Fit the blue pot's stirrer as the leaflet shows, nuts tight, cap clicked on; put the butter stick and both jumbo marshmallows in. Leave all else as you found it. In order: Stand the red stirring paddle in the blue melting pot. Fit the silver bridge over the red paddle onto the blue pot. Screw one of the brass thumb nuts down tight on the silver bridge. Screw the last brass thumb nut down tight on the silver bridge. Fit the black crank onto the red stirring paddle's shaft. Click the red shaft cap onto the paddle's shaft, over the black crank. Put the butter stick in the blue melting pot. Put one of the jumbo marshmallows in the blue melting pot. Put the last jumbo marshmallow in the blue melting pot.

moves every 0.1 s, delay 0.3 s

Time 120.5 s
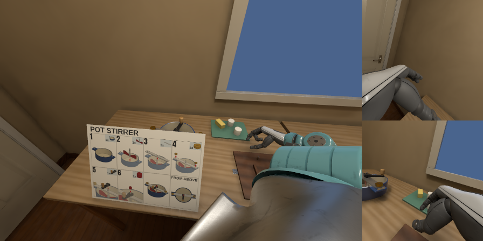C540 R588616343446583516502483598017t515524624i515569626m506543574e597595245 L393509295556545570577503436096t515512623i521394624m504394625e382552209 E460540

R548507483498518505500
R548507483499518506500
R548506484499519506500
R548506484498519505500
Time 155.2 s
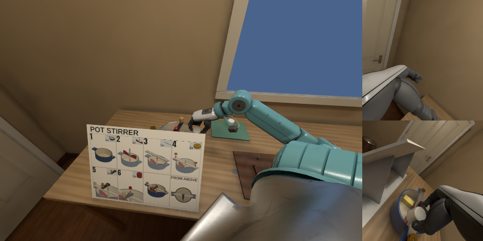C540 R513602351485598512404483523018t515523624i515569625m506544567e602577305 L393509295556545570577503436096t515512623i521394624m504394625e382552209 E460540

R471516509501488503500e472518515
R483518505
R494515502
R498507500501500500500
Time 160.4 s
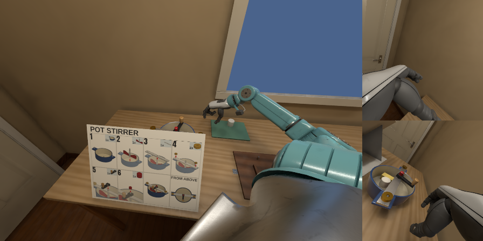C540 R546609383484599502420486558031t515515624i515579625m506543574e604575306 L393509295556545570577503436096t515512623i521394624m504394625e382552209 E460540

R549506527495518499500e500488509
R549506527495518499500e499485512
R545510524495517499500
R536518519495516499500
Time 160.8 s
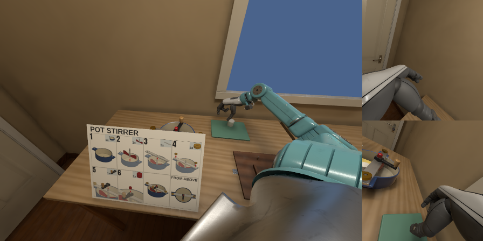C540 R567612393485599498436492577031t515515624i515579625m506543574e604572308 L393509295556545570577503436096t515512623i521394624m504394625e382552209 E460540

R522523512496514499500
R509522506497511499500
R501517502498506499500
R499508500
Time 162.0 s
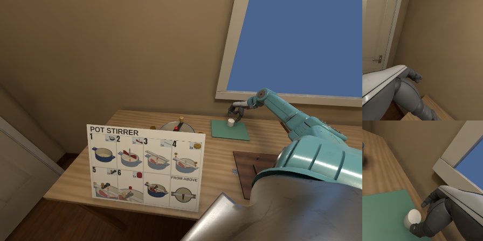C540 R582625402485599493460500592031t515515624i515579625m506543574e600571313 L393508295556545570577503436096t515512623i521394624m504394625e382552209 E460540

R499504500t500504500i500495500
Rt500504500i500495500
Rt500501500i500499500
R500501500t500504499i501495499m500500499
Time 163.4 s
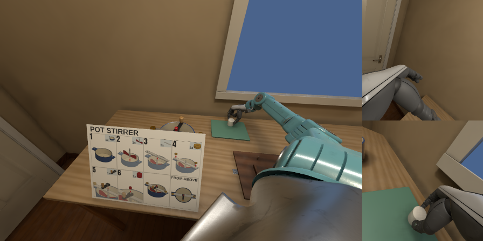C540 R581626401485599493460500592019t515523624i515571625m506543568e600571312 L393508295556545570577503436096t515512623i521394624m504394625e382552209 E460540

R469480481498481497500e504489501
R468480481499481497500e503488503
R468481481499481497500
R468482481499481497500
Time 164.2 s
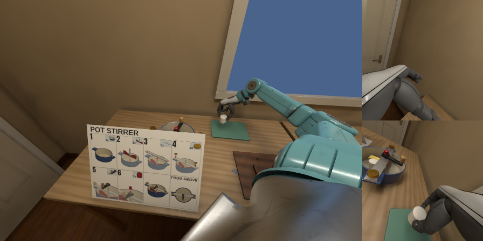C540 R559610387499599487423508564018t515523624i515570625m506543567e603563314 L393509295556545570577503436096t515512623i521394624m504394625e382552209 E460540

R469490481498482498500e494474514
R471492482499483498500e493481512
R471494482499484498500e489500511
R468496481499483498500
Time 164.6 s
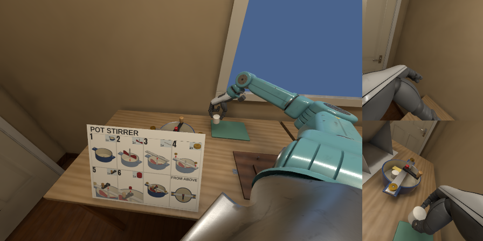C540 R546604379507599485409513540018t515524624i515570625m506543567e601555319 L393509295556545570577503436096t515512623i521394624m504394625e382552209 E460540

R465498479498482497500
R464500478498481497500
R464501478499481497500
R464503478499481497500
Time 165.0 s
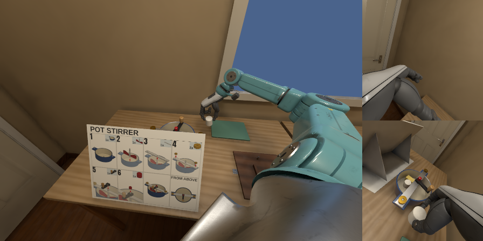C540 R534602371515598486403517516018t515524624i515570625m506543567e594559324 L393508295556545570577503436096t515512623i521394624m504394625e382552209 E460540

R464504478499481497500
R464506478498481497500
R466506479498482497500
R470508481499483497500
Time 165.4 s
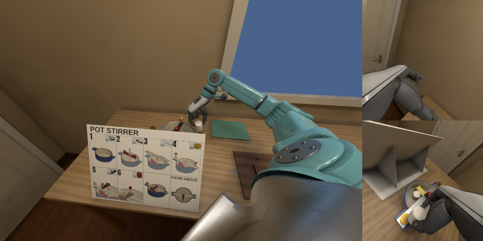C540 R519603362523597489403522489018t515524624i515570625m506543567e581568329 L393508295556545570577503436096t515512623i521394624m504394625e382552209 E460540

R475511484499486498500
R485516490499492499500
R493517495
R498511499
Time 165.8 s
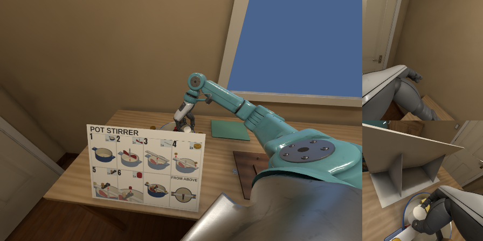C540 R506606354529595495410526464018t515524624i515570625m506543567e568574333 L393508295556545570577503436096t515512623i521394624m504394625e382552209 E460540

hold
hold
R500501500
R500508500t501505499m500501499
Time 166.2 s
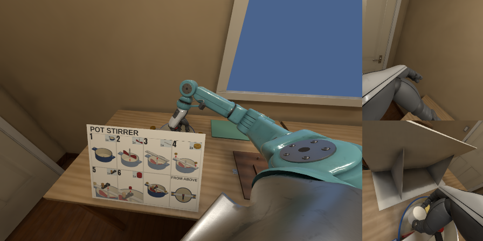C540 R503611352530595495412526460018t515524624i515570625m506543567e567576332 L393508295556545570577503436096t515512623i521394624m504394625e382552209 E460540

R499517499
R500526497
R503531496
R503530497
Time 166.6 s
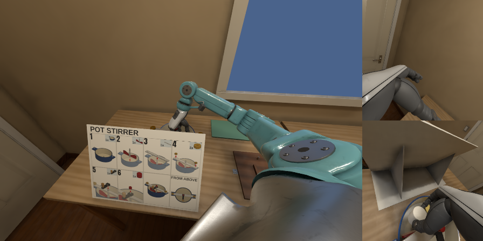C540 R502614352530595495412526460018t515524624i515570625m506544566e567577331 L393508295556545570577503436096t515512623i521394624m504394625e382552209 E460540

R501525499501499500500
R500520500
R500515500
R500509500
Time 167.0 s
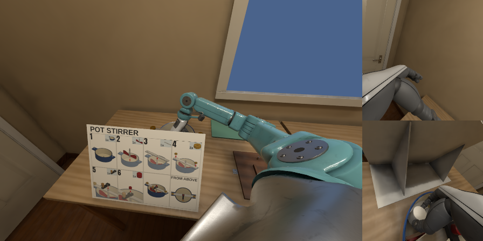C540 R503626351530595495412526460018t516524624i515570625m506544566e568581329 L393508295556545570577503436096t515512623i521394624m504394625e382552209 E460540

hold
hold
Rt500503500i501497500
Rt500501500i500499500
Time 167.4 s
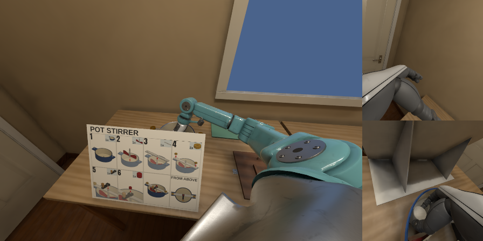C540 R503630351530595496412526460018t516524624i515570625m506544566e568582328 L393508295556545570577503436096t515512623i521394624m504394625e382552209 E460540

Rt500499500i500501500
Rt500499500i500502500
Rt500498500i500502500
Rt500498500i500503500
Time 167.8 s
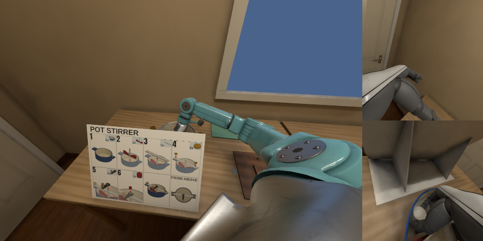C540 R503630351530595496412526460019t515523624i515571625m506544566e568582328 L393508295556545570577503436096t515512623i521394624m504394625e382552209 E460540

Rt500496500i500504500
Ri500502500
Ri500501500
Ri500501500m500499504
R500498500t500498500i500502500m500499505
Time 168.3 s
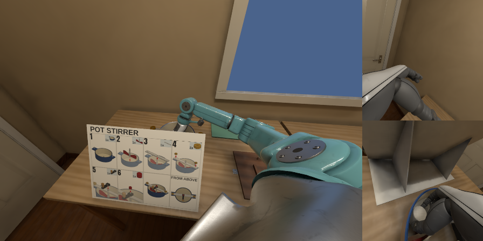C540 R503630351530595496412526460024t515520624i515574625m506544566e568582328 L393508295556545570577503436096t515512623i521394624m504394625e382552209 E460540

R500492500m500500506
R500484500m500500504
R500473500m500500503
R500463500
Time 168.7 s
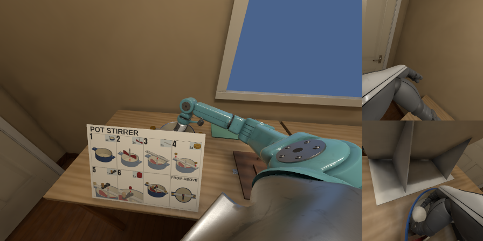C540 R503630351530595496412526460026t515518624i515576625m506543570e568582328 L393508295556545570577503436096t515512623i521394624m504394625e382552209 E460540

R500458500
R500458500499501500500t500497500i500503500
R502460497499504500500t500491500i500508500
R504462493500507500500t500488500i500512500
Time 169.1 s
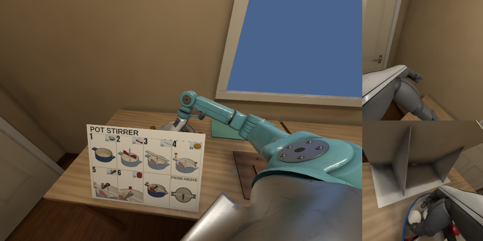C540 R503617351530595496412526460028t515517624i515577625m506543574e568577331 L393508295556545570577503436096t515512623i521394624m504394625e382552209 E460540

R506466490500512500500t500490500
R507469487500516500500
R508472486499517500500
R507475487499515500500
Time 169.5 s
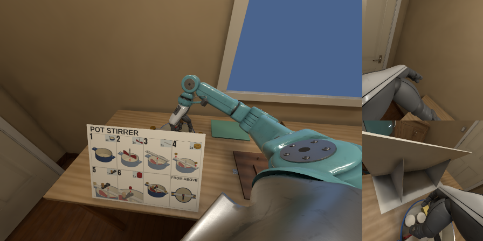C540 R504601349530595494410526466041t515508624i515586625m506543574e571572332 L393508295556545570577503436096t515512623i521394624m504394625e382552209 E460540

R505480491499512500500
R503487494500508500500
R502494497500504500500
hold
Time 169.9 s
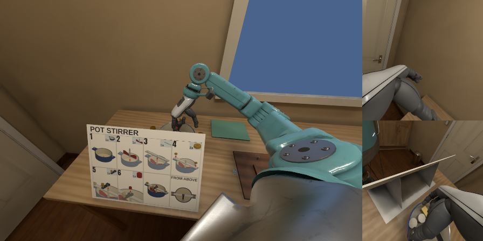C540 R507590343527595487404526487047t515504624i515589625m506543574e576568332 L393508295556545570577503436096t515512623i521394624m504394625e382552209 E460540

hold
R500500500
hold
hold
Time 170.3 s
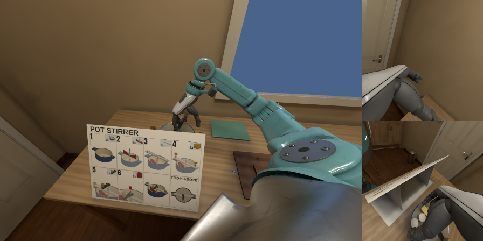C540 R508587342527595486404526493047t515504624i515589625m506543574e577567332 L393508295556545570577503436096t515512623i521394624m504394625e382552209 E460540

hold
hold
hold
hold
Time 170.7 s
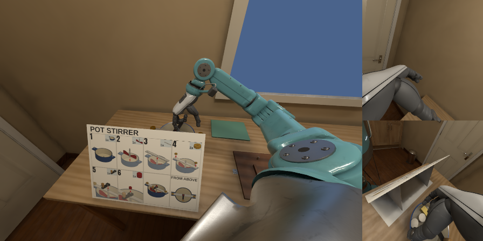C540 R508587342527595486404526492047t515504624i515589625m506543574e578567332 L393508295556545570577503436096t515512623i521394624m504394625e382552209 E460540

hold
hold
hold
hold
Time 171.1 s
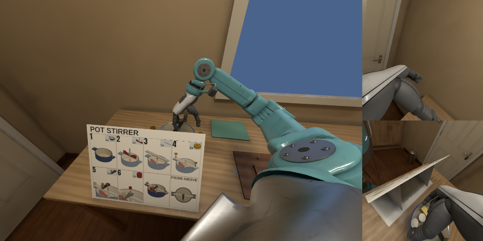C540 R508587342527595486404526492047t515504624i515589625m506543574e578567332 L393508295556545570577503436096t515512623i521394624m504394625e382552209 E460540

done
